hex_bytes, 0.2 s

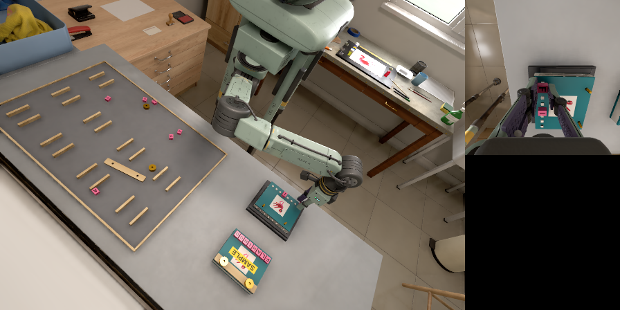R 449 695 313, -1 100 1, -59 0 -80, 18. Base. Camera 1554, 21 80 55, 97 -26 0

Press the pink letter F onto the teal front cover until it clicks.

80B7FF80C800800800FEE800800800
